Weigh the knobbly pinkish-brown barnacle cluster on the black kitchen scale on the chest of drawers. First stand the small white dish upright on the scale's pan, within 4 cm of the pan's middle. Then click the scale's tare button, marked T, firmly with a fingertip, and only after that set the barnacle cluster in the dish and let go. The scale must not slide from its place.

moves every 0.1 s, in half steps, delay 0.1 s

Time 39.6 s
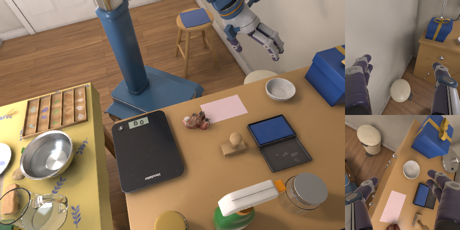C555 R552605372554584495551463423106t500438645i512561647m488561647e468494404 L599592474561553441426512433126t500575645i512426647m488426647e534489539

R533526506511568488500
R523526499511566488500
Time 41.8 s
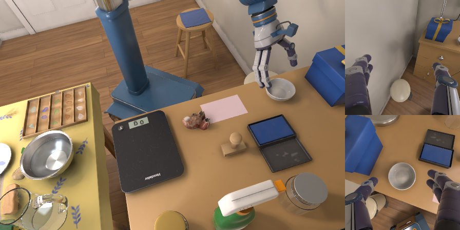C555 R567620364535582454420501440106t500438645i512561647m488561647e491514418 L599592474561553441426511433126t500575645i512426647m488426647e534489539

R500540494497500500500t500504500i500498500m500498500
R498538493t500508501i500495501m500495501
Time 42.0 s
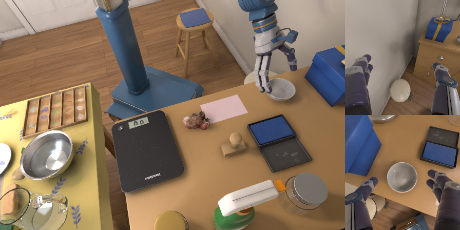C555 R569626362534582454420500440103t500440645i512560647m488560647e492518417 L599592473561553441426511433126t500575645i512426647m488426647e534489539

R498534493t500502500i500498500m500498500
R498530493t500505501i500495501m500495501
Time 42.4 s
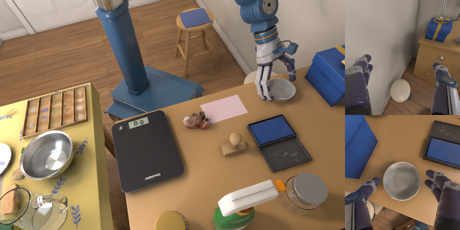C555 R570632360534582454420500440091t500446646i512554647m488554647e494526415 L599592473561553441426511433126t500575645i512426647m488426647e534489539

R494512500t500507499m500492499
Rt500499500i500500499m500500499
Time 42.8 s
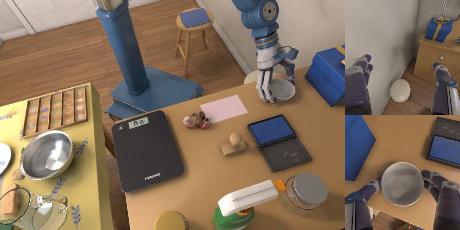C555 R571633360534582454420500440081t500450646i512548647m488548646e494528414 L599592473561553441426511433126t500575645i512426647m488426647e534489539

Rt500512500i500491500m500491500
Rt500509500
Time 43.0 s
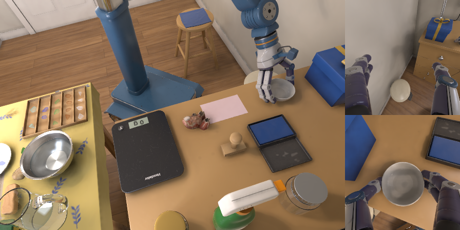C555 R571633360534582454420500440076t500453646i512545647m488548647e494528414 L599592473561553441426511433126t500575645i512426647m488426647e534489539

Rt500509500m500489500
Rt500510499i500492499m500488499
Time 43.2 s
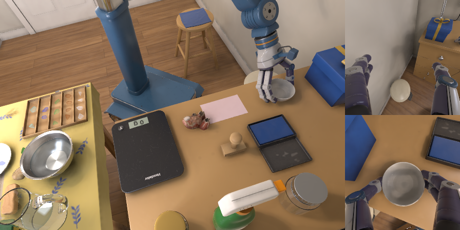C555 R571633360534582454420500440075t500453646i512544647m488548647e494528414 L599592473561553441426511433126t500575645i512426647m488426647e534489539

Rt500511499
hold
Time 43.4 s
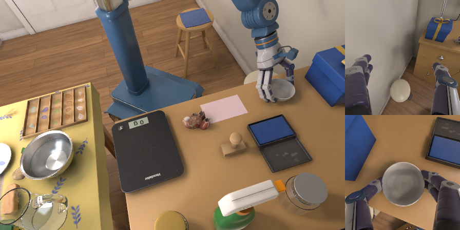C555 R571633360534582454420500440075t500453646i512544646m488547646e494528414 L599592473561553441426511433126t500575645i512426647m488426647e534489539

hold
R487496505
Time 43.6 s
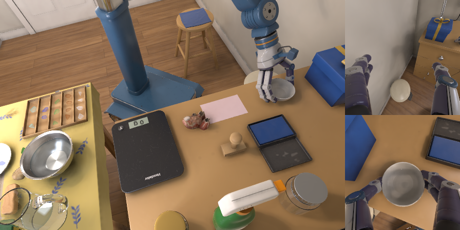C555 R571633360534582454420500440074t500454646i512544646m488547646e494528414 L599592473561553441426511433126t500575645i512426647m488426647e534489539

hold
R489494503
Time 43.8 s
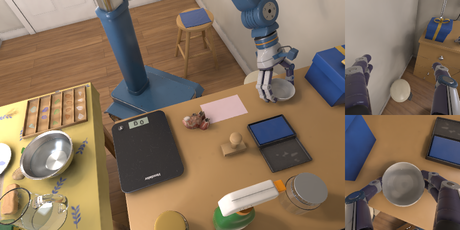C555 R571633360534582454420500440074t500454646i512544646m488547646e494528414 L599592473561553441426511433126t500575645i512426647m488426647e534489539

R486482501
R479464497
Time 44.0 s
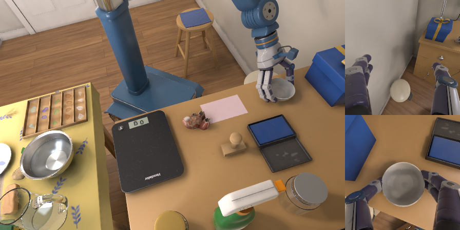C555 R571632359534582454420500440074t500454646i512544646m488547646e494527414 L599592473561553441426511433126t500575645i512426647m488426647e534489539

R461438492499502499500
R441422484500504500500
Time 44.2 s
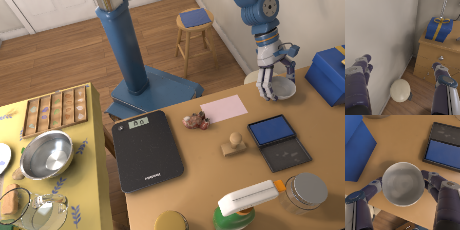C555 R568627358534582454420500440074t500454646i512544646m488547646e492521414 L599593473561553441426511433126t500575645i512426647m488426647e534489539

R417428472500510500500
R398446463499518501500
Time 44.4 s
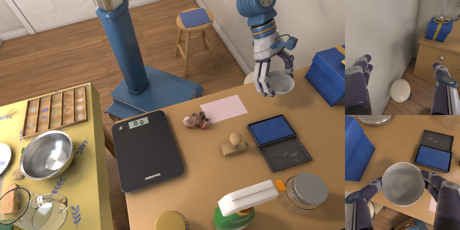C555 R562619355533582453418500442074t500454646i512544646m488547646e487512412 L599592474561553441426511433126t500575645i512426647m488426647e534489539

R388472456499526501500
R385490453497530500500
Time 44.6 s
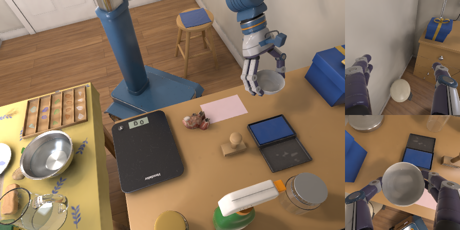C555 R551615351529582451414500449074t500454646i512544646m488547646e482506409 L599592473561553441426511433126t500575645i512426647m488426647e534489539

R381500452497534500500
R379500451497534500500
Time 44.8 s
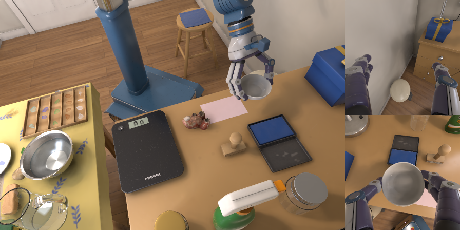C555 R540615346524582447409500459074t500454646i512544646m488547646e477503405 L599593473561553441426511433126t500575645i512426647m488426647e534489539

R381500452499534501500
R381500452499534501500
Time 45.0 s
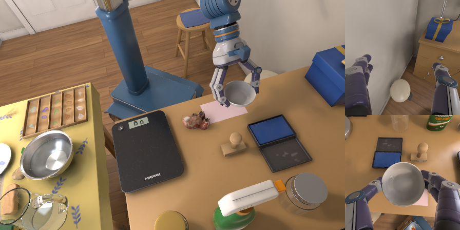C555 R529615341518582445405501469074t500454646i512544646m488547646e471501399 L599592473561553441426511433126t500575645i512426647m488426647e534489539

R379502451499536501500
R382500451499536501500
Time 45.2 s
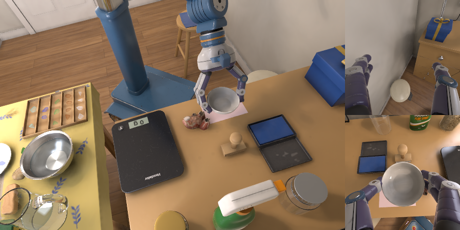C555 R518615336512582443402501481074t500454646i512544646m488547646e464500393 L599592473561553441426511433126t500575645i512426647m488426647e534489539

R382500451499534501500
R382500451499534501500
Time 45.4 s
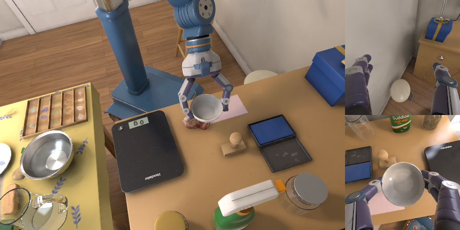C555 R507615331506582443400501492074t500454646i512544646m488547646e455501387 L599592473561553441426511433126t500575645i512426647m488426647e534489539

R378500449499532501500
R379500451499528504500
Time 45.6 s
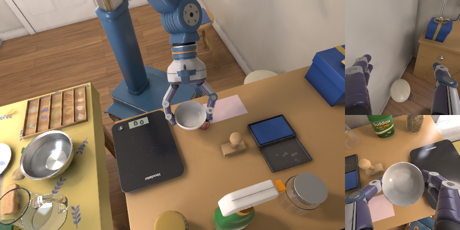C555 R496615326500582442400502503074t500454646i512544646m488547646e445502380 L599592473561553441426511433126t500575645i512426647m488426647e534489539

R381504452499518504500
R384510455499512504500
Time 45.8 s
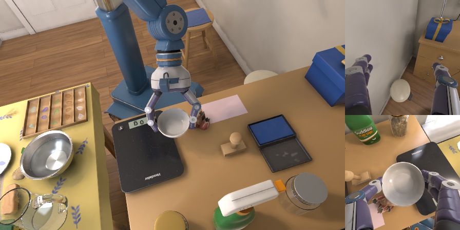C555 R485616321496582442400501509074t500454646i512544646m488547646e432506375 L599592473561553441426511434126t500575645i512426647m488426647e534489539

R402522464
R421532473
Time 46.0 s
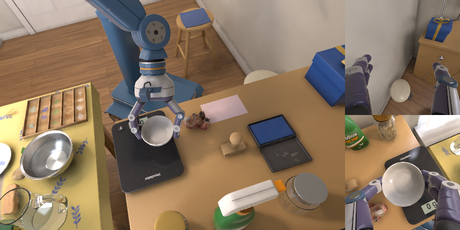C555 R476618318495582443401501511074t500454646i512544646m488547646e419513371 L599592473561553441426511434126t500575645i512426647m488426647e534489539

R441536481
R457536487
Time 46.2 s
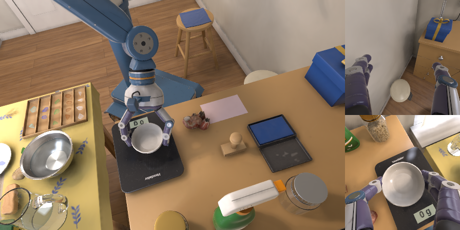C555 R471622315494582442401501512074t500454646i512544646m488547646e414518369 L599592473561553441426511433126t500575645i512426647m488426647e534489539

R472532495
R477526498
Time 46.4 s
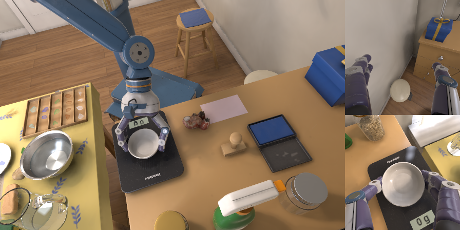C555 R469626314493581442401500512074t500454646i512544646m488547646e414520368 L599592473561553441426511433126t500575645i512426647m488426647e534489539

R483514501
R485508502
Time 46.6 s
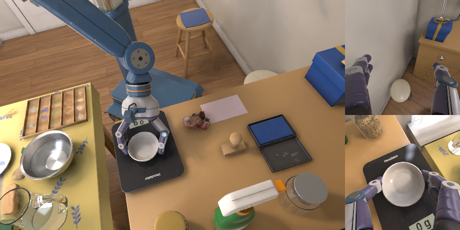C555 R469629314493581442401500512074t500454646i512544646m488547646e416521368 L599592473561553441426511433126t500575645i512426647m488426647e534489539

hold
hold
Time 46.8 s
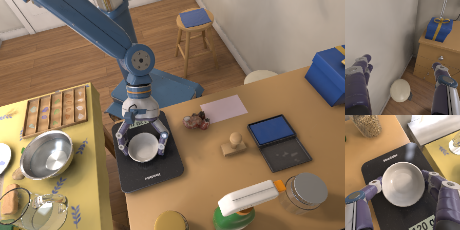C555 R469629314493581442401500512074t500454645i512544646m488547646e417521368 L599592474561553441426511433126t500575645i512426647m488426647e534489539

hold
hold
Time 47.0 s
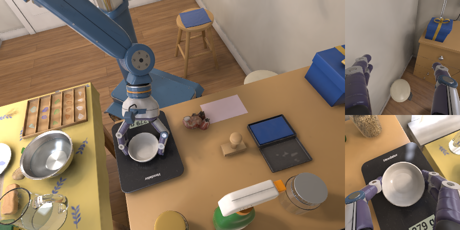C555 R469629314493581442401500512074t500454645i512544646m488547646e417521368 L599592474561553441426511433126t500575645i512426647m488426647e534489539

Rt500505500i500497500m500495500
Rt500499500i500501500m500501500
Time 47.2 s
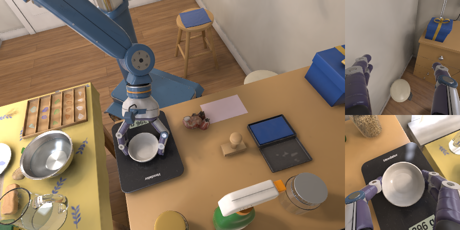C555 R469629314494581442401500512075t500453645i512544646m488547646e417521368 L599592474561553441426511433126t500575645i512426647m488426647e534489539

Rt500498500i500502500m500502500
R486498501t500496500i500504500m500504500
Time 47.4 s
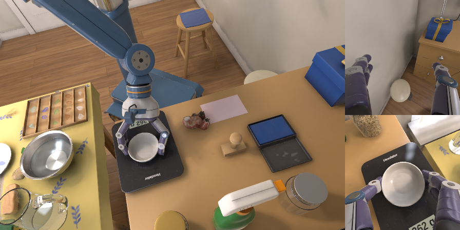C555 R469629314493581442401500512078t500452645i512545646m488548646e417521367 L599592474561553441426511433126t500575645i512426647m488426647e534489539

Rt500492500i500510500m500508500
Rt500492500i500509500m500509500
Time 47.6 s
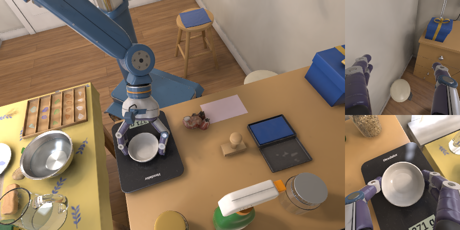C555 R469629314493581442401500512083t500449645i512548646m488549646e417521368 L599592474561553441426511433126t500575645i512426647m488426647e534489539

Rt500496500i500506500m500509500
Rm500507500
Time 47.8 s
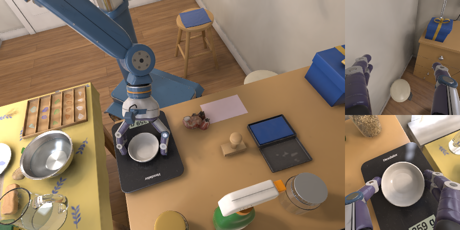C555 R469629314493581442401500512093t500445645i512554646m488556646e417521368 L599592474561553441426511433126t500575645i512426647m488426647e534489539

hold
hold
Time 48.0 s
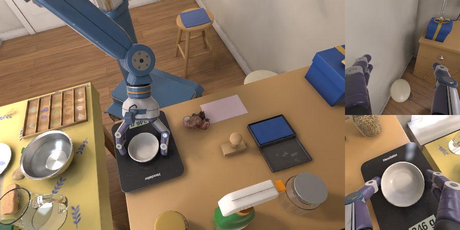C555 R469629314493581442401500512093t500445645i512554646m488557646e417521368 L599592473561553441426511433126t500575645i512426647m488426647e534489539

R487488502t500497500i500503500m500505500
R486472503m500505500
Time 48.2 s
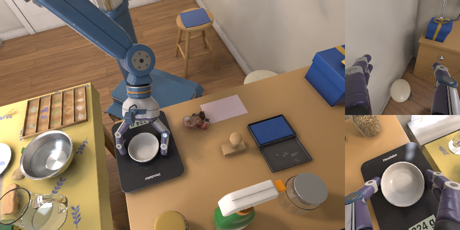C555 R469629314493581442401500512095t500445646i512555646m488559646e417521368 L599592473561553441426511433126t500575645i512426647m488426647e534489539

R472448512500504503500m500499500
R457426526502512507500m500496500
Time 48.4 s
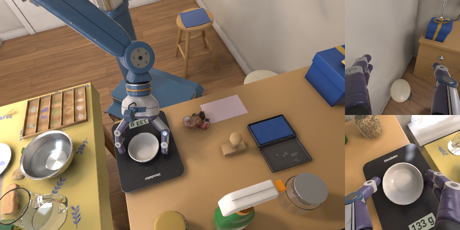C555 R468625315492581442401500512099t500443646i512556647m488561646e411521368 L599593473561553441426511433126t500575645i512426647m488426647e534489539

R438434543505522515500
R424460555507534525500
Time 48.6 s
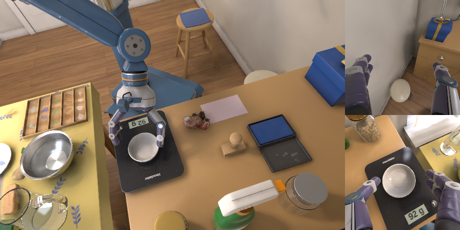C555 R464618319486582444402496519098t500442646i512557646m488558646e404522369 L599592473561553441426512433126t500575645i512426647m488426647e534489539

R417486563507540531500
R416498567507544534500
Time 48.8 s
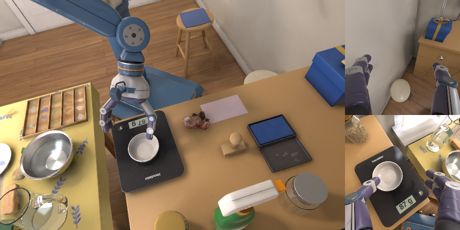C555 R457617326471581449406486532098t500442646i512557646m488558646e407519369 L599592474561553441426512433126t500575645i512426647m488426647e534489539

R418504565507542531500
R415506565508538529500
